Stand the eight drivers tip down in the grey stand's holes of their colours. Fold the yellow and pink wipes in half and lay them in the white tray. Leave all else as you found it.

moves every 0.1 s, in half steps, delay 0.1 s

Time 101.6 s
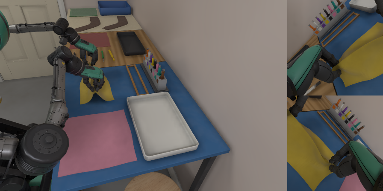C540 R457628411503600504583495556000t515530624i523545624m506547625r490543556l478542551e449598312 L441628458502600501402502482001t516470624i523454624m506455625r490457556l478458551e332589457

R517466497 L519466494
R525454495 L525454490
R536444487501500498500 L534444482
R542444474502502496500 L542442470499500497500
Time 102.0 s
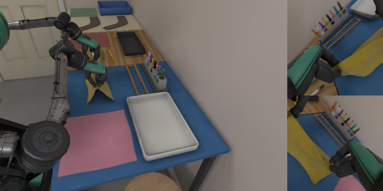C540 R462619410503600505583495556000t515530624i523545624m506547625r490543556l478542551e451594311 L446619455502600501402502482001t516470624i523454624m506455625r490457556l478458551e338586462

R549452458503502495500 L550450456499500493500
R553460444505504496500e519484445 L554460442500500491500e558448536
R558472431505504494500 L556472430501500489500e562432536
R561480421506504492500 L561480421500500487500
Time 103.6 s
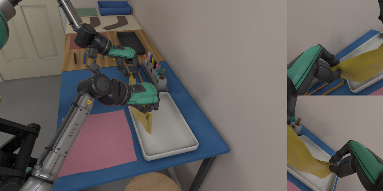C540 R516603356530593521584464540000t515531624i523545624m508547625r490543556l478542551e448590260 L502603401536593500408536481001t516470624i523454624m506455625r490457556l478458551e409536456

R592504505508506488500 L595502508500500487500
R590502504508506488500 L594502510501500485500
R580502505507504490500e516498531 L583502509501498485500
R567502505507504490500e515496528 L568502508500498487500
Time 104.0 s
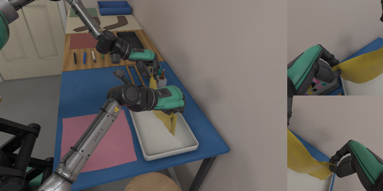C540 R535604357537589525583456535000t515531624i523546624m508547625r490543556l478542551e451590266 L521604401545590501412544481001t515470624i523454624m506455625r490457556l478458551e419539449

R547502504 L549500509500500491500
R529500504503502495500 L531498509501500494500
R514498503 L513498505
L504498502
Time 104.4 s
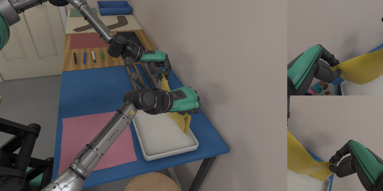C540 R543605357540587527581452533000t515531624i523546624m508547625r490543556l478542551e452590270 L529604402548588501414548481001t515470624i523454624m506455625r490457556l478458551e422542447

hold
hold
L499500502
hold
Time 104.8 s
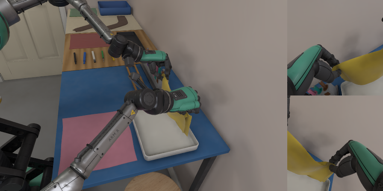C540 R543605357541587527581452533000t515531624i523546624m508547625r490543556l478542551e452590270 L529604402549587501414548481001t515470624i523454624m506455625r490457556l478458551e422542447

L499500502
L499500502
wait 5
R505510503 L507512504498500504500
R512526504 L515526506496500507500
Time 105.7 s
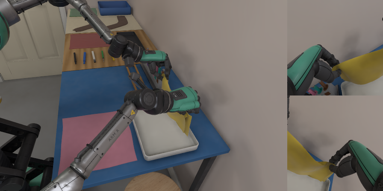C540 R543605357541587527581452533000t515531624i523546624m508547625r490543556l478542551e452590270 L529605403548587501414548481001t515470624i523454624m506455625r490457556l478458551e423542446

R516544504500502500500 L519542507496502512500e517534493
R514554503 L517552506498502513500e513550500
R496558498 L498558504497500510500e508540502
R475556492 L475554496e501516503
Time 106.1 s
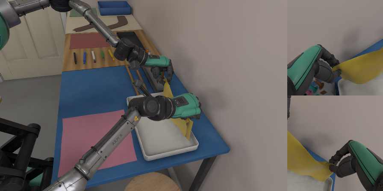C540 R546614358541587526582452532000t515531624i523546624m508547625r490543556l478542551e451594272 L532615404541591499410540481001t515470624i523454624m506455625r490457556l478458551e425550446

R460552486 L459552488e499504502
R451552482 L451552486e499502502
R448556482 L448556487e499502502
R450556483 L447554489e499502502
